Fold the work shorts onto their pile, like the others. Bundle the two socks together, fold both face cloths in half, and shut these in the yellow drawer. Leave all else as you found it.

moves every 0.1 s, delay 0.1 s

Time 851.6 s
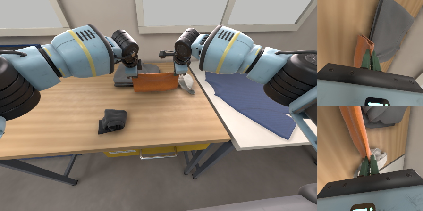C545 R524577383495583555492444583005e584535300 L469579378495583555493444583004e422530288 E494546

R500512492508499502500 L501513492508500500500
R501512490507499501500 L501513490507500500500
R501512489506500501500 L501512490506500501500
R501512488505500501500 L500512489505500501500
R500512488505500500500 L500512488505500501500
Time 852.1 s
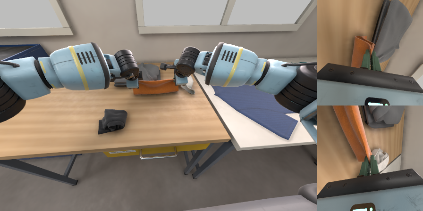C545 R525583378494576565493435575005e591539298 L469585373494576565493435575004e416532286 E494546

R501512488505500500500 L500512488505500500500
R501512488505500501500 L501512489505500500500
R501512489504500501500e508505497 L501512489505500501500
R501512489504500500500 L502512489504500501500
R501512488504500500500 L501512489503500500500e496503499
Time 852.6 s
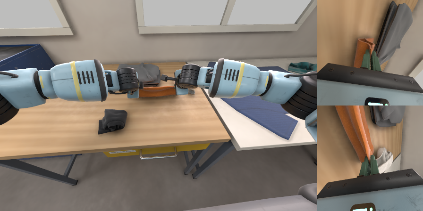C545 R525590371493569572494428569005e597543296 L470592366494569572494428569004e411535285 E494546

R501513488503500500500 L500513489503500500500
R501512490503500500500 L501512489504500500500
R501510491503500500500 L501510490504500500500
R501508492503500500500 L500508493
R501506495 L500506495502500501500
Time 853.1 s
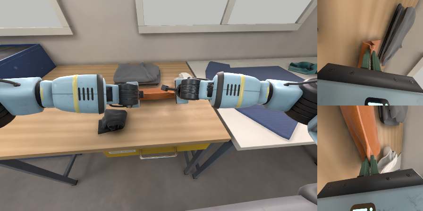C545 R526595366493566575494424565005e599546295 L471597360494565576494424565004e410537285 E494546

R500503498
hold
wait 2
R500500500
L500500501
hold
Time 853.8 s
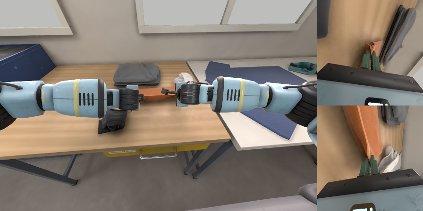C545 R526597364493564576494424564005e600547294 L470598359493564577494423564004e409538285 E494546

hold
hold
R501500496 L501500496
R501500492 L501501492
R501500491e504497498 L501501490500500500500
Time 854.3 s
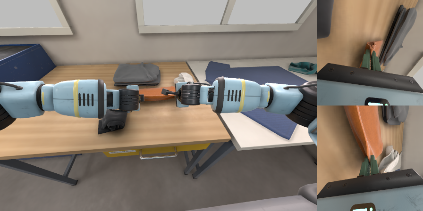C545 R526597363493564576494424564005e601547294 L471598358493564577494423564004e409538284 E494546

R501500491 L501501490
R501500491501500500500 L500500491
R501501491 L500501491
R501500495 L500500495
R500500498 L501500498
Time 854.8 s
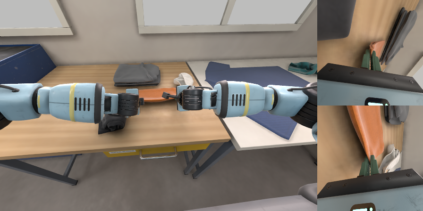C545 R526597358493564577494423564005e602547293 L471599353493564576494423564004e408538284 E494546

hold
hold
R500500500500500500510 L500500500500500500510
R500500500500500500504 L500499500500500500504
R500499500
R500499499500500500506 L500499500
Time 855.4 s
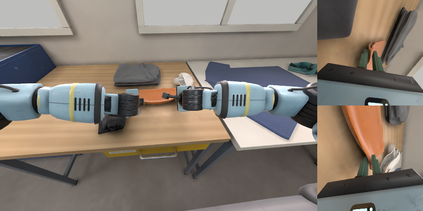C545 R526597358493564576494423564007e602547293 L471599353493564576494424564008e408538284 E494546

R500498499500500500512 L500499499500500500512
hold
R500499500500500500507 L500499500500500500516
R500499499 L500499500
L500498499
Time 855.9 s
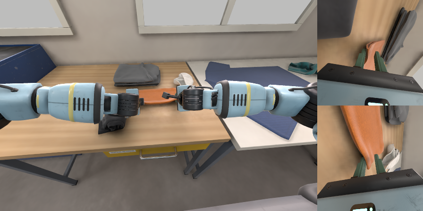C545 R526597358493564576494423564026e602547293 L471598353493564576494424564026e408537284 E494546

hold
hold
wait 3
L500501500
hold
hold
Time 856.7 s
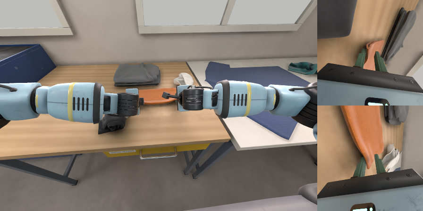C545 R526596358493564576494423564026e603547293 L471598353493564576494424564026e407537284 E494546

hold
R500498495 L501499495
R500496488499500500500 L502497489
R500493482 L502494483499500500500
R501492478498500500500 L502492480
R502490480 L501491480498499500500e495489497
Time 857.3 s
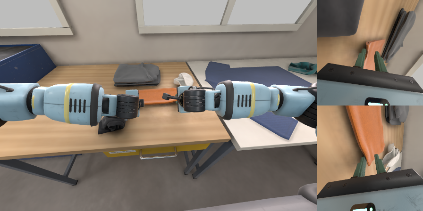C545 R526595353493565576494424565026e604546293 L472597348494565576494424565026e406537283 E494546

R504489485498500499504 L500490481497500500503
R505490491495500499500 L499489484494501499500
R506490496492500499504 L497489487491503499500
R507488498492500499500 L494487489490504499500
R508488498491500499500 L492487489489504499500
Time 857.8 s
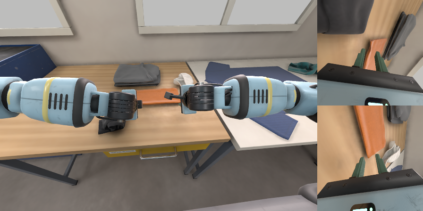C545 R529589346494572570493430571031e607541291 L471591338496572569495431572029e401530280 E494546

R509488499491501499500e505487497 L490486490489504499500
R510487500492501500504e505485496 L487485491489504499503
R511487501492500499500e505488496 L484484492490504498500
R512486502492500499500 L482483493490504498500
R512487502491500499500 L480483494489504499500
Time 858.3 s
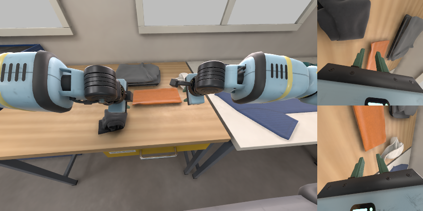C545 R534581345495582557492443582035e610534288 L464582333503585553500447585032e392524273 E494546

R513485504491500499504 L478481496489504499500e484490485
R514486505492500499500 L476482497490504499500e486492486
R513487506493500499500 L477483498491503499500e488495488
R510490505495501500500 L482487499493502499500e491497491
R507492504496501500500 L487490500495502499500
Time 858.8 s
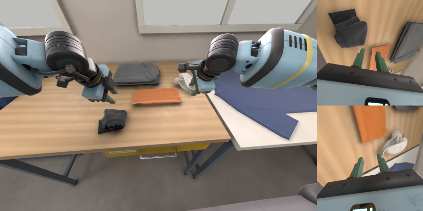C545 R541575347496589545491455589039e611531287 L453573331508592538505462592032e386521267 E494546

L493494501
hold
hold
L500501500
R500500500
hold
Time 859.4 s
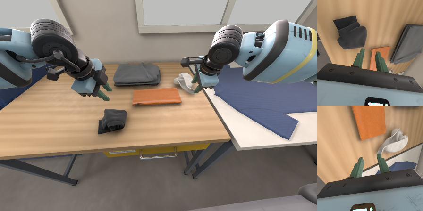C545 R542573348496591542492458590039e611530287 L450571331509594533507466594032e384521266 E494546

R501500501500501500500
R502501503500503502500
R503502505499506503503
R505503507498510504500
R505504509497512506500
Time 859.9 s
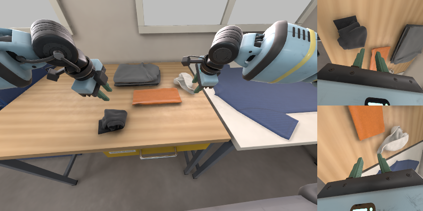C545 R544573350496591541502459591042e611531287 L450571331509594534507466594032e384521266 E494546

R506505510497513507500
R506506510498514507500
R506507510498514506500
R506507511497514506503
R505508510497514507500
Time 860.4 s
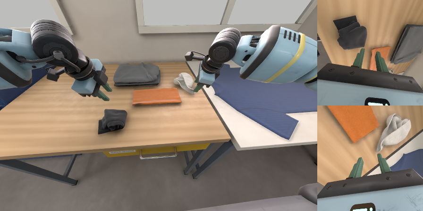C545 R547577356495593537530466589046e610534288 L450571331509594534507466594032e384521266 E494546

R505509510497514507500
R505508511498514507500e499502501
R504509511498514507500
R504509510497514506500
R503509510497513506503 L500499500
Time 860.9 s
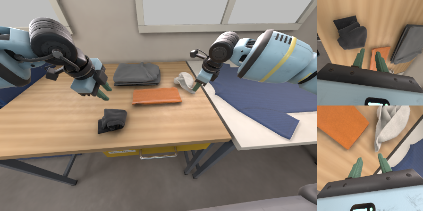C545 R549581361492594534557476579045e609535289 L450570331509594534507466594032e384520265 E494546

R504510511498514507500
R504511511498514507500
R504511511498514507500
R503513511498514507500
R502514511498514507500
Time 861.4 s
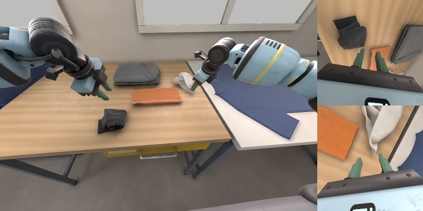C545 R551587367489594532578488562048e607540291 L450570331509594534507466594032e384520265 E494546

R502515511497513506500
R502514511498512506500
R502512509499510505500
R502509506499508504500
R501505503499505502500
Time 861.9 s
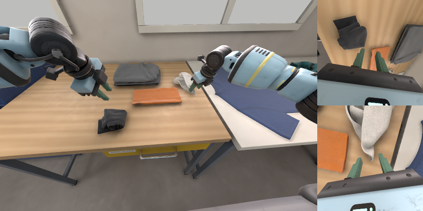C545 R552594372486594531590499544048e604544292 L450570331509594534507466594032e384520265 E494546

R500502501e498497501
hold
hold
hold
hold
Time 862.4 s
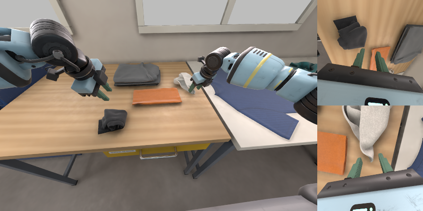C545 R552595372486594531590499543048e604544292 L450570331509594533507466594032e384521265 E494546

R500502501
R499504502
R498507503500500501500
R498508505
R498509505
R497509504
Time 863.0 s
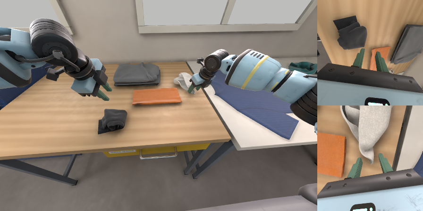C545 R552598374485594531590500543048e602546293 L450570331509594534507466594032e384520265 E494546

R498507503
R499505503
hold
hold
hold
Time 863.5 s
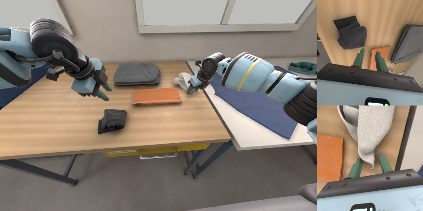C545 R551601376485594531590500543048e601547294 L450570331509594534507466594032e384520265 E494546

hold
R500501500
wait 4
R499501501
hold
hold
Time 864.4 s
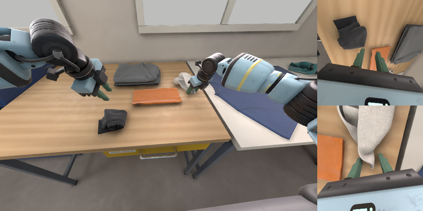C545 R551601376485594531590500543048e600547294 L450570331509594534507466594032e384520266 E494546

hold
R500500500500500500490
hold
hold
hold
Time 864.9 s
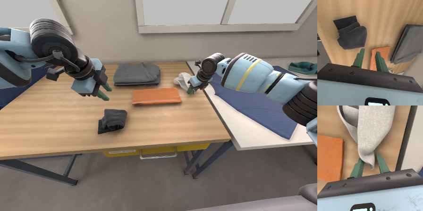C545 R551601376485594531590500543038e600547294 L450570331509594534507466594032e384520265 E494546

R500501500500500500490
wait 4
R500501500
hold
R500501500
hold
hold
R500502501
hold
R500501500
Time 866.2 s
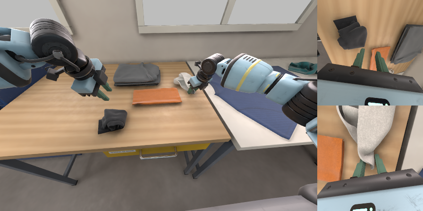C545 R551602376485594531590500543029e600548294 L450570331509594534507466594032e384521266 E494546

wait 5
R500502501
hold
R500501500
hold
hold
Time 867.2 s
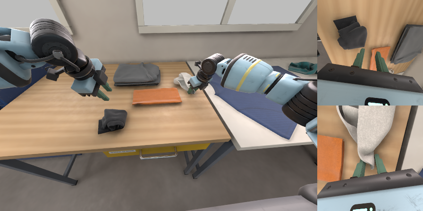C545 R551602376485594531590500543028e600548294 L450570331509594534507466594032e384520266 E494546

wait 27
R500502500500500500490
R500501500500500500490
R501501501500500500490
R501501501500500500491
R501501501500500500494 L500500500
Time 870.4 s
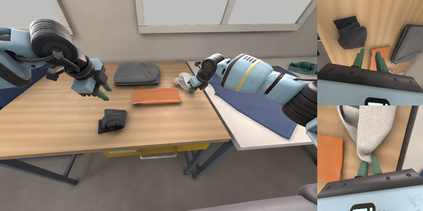C545 R550602376485594531590501543012e600548294 L450570331509594534507466594032e384520266 E494546

R501501501500500500494
R501501500500500500495
R500501500500500500495
hold
hold
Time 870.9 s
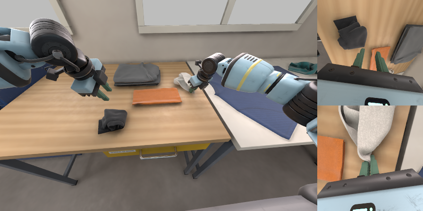C545 R551601376484594532590501543004e601548294 L450570331509594534507466594032e384520266 E494546

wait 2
R500497501500500499490
R499492501
R498483502499499499500
R498473503
R498468504500498499500
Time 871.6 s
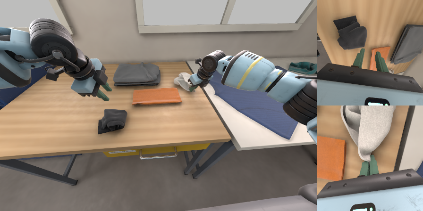C545 R550595377485594531590500543003e599544295 L450570331509594533507466594032e384520265 E494546

R499467505500498498500
R499466505502496498500
R499465505504494498500e497482501
R500465506506493497500e499481499
R499465506506493497500
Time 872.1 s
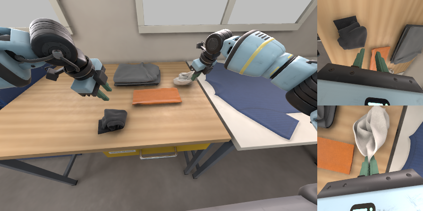C545 R550579379486593533587496549003e597537296 L450570331509594533507466594032e384520265 E494546

R499465506506493498500
R500466506506492498500
R500465505506492497500
R499465504506492497500
R498466504506493498500
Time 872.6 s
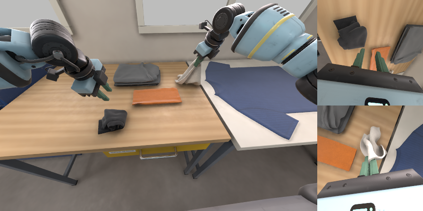C545 R549558382485590542578485560003e595528295 L450570331509594533507466594032e384521265 E494546

R499467503506493497500
R498464502507491496500e499484495
R497463500509490496500e501483496
R496461497510490496500e504484494
R495459495510490495500e503485494
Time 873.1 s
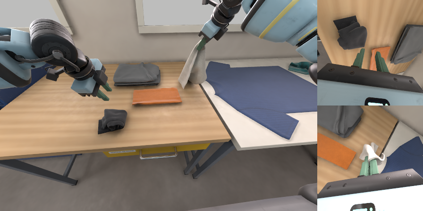C545 R548541383483585550568473568003e595522294 L450570331509594534507466594032e384520265 E494546

R493459492510489495500e503485494
R492462491510489495500e504485493
R492467489510490495500
R490472488509490495500
R489480487508490496500
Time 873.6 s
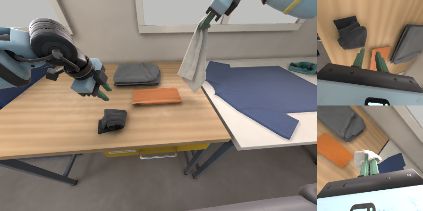C545 R544518378479575563549453573003e597513290 L450570331509594534507466594032e384520265 E494546

R489486487507491496500
R488490485506492496500
R485493482505493497500
R483495479504494497500
R481495477503494497500
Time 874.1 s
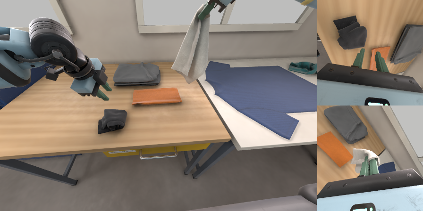C545 R537512369474569568535441573003e601512287 L450570331509594534507466594032e384520265 E494546

R479495476503493496500
R477496474503493496500e501493496
R475496471503493497500
R474496469503493497500
R475498470503494497500
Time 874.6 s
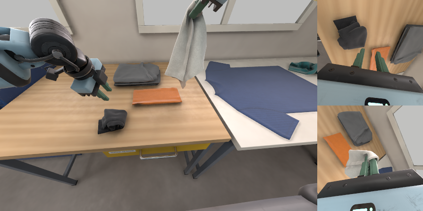C545 R525510355470567569522435573003e601509286 L450570331509594534507466594032e384520265 E494546

R476499472503495497500
R480499478502496497500
R486500484501497498500
R493500491501498499500
hold
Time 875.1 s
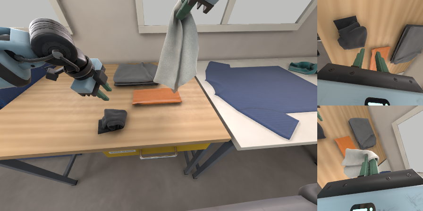C545 R515509343469565569514431571003e599507286 L450570331509594534507466594032e384520265 E494546

R500500500500499500500
hold
hold
hold
hold
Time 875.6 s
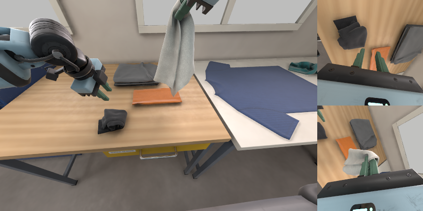C545 R515509343468565569513431571003e599507286 L450570331509594534507466594032e384520265 E494546

hold
hold
hold
hold
hold
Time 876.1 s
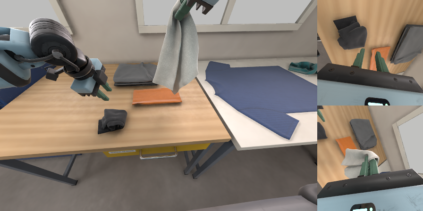C545 R515509343468565569513431571003e599507286 L450570331509594534507466594032e384520265 E494546

hold
hold
hold
hold
hold
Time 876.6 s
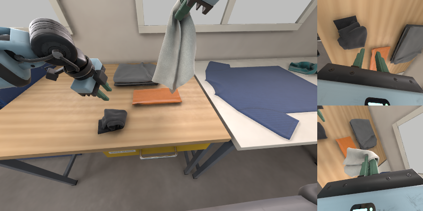C545 R515509343468565569513431571003e599507286 L450570331509594534507466594032e384520265 E494546

hold
hold
hold
hold
hold
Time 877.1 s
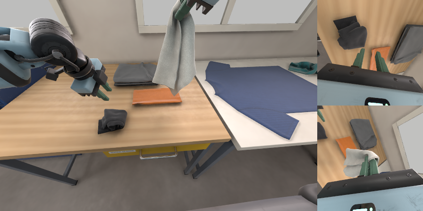C545 R515509343468565569513431571003e599507286 L450570331509594534507466594032e384520265 E494546

hold
hold
hold
hold
hold
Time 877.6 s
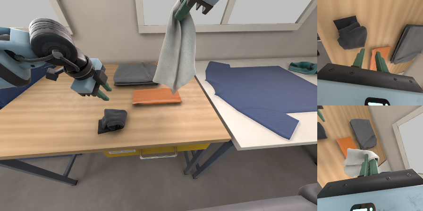C545 R515509343468565569513431571003e599507286 L450570331509594534507466594032e384520265 E494546

hold
hold
hold
hold
hold
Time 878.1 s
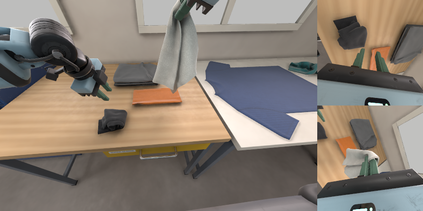C545 R515509343468565569513431571003e599507286 L450570331509594534507466594032e384520265 E494546

hold
hold
hold
hold
hold
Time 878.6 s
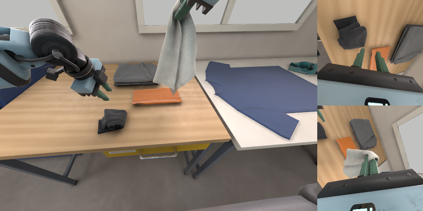C545 R515509343468565569513431571003e599507286 L450570331509594534507466594032e384520265 E494546

hold
hold
hold
hold
hold
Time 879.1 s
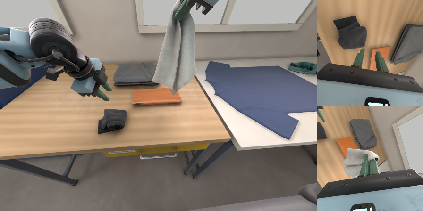C545 R515509343468565569513431571003e599507286 L450570331509594534507466594032e384520265 E494546

hold
hold
hold
hold
hold
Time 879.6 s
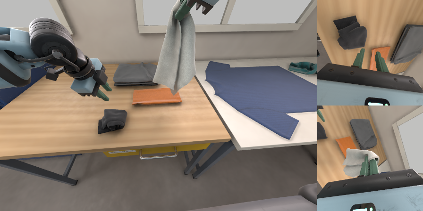C545 R515509343468565569513431571003e599507286 L450570331509594534507466594032e384520265 E494546

hold
hold
hold
hold
hold
